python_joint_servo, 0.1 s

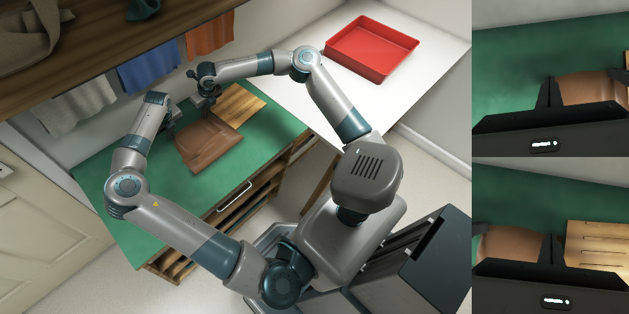R joints 109 14 -107 75 102 -77 58, 737 -43 16, 18 2 -98, 0 -100 -2, 2. L joints 111 25 -110 79 106 -72 51, 741 130 17, 18 -10 -98, 0 -100 10, 2. Torso joints 456. Base. Camera 84 365 903, 39 -35 -85, -67 -74 0
right.servo_j([1.900, 0.246, -1.866, 1.302, 1.787, -1.338, 1.012])
right.gripper.move(0.002)
left.servo_j([1.934, 0.432, -1.926, 1.382, 1.851, -1.255, 0.894])
left.gripper.move(0.002)
torso.move(0.456)
base.move(0.000, 0.000, 0.000)

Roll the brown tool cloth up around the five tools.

right.servo_j([1.921, 0.299, -1.840, 1.382, 1.775, -1.297, 1.043])
right.gripper.move(0.000)
left.servo_j([1.969, 0.453, -1.923, 1.454, 1.820, -1.239, 0.939])
left.gripper.move(0.000)
